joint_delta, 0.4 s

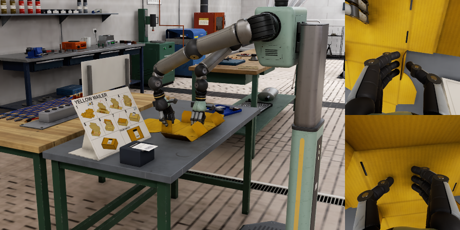R joints 74 14 -115 78 -54 -8 64, 497 -53 22, 0 7 -100, -1 100 7, 39, tips 0 -29 145, 23 28 147, 0 28 147, -23 28 146. L joints 75 -1 -125 25 -61 40 38, 616 107 64, -20 -21 -96, -5 98 -21, 13, tips 0 17 145, 23 -14 147, 0 -14 147, -23 -13 147. Torso joints 876. Base. Camera -503 2035 661, 48 -85 -24, -87 -49 0

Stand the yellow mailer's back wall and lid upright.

R491505497494516504487506t500495502i500500500m500501500r500500500 L500496492494503509503487t500494500i500508500m500508500r500508500 B500500500
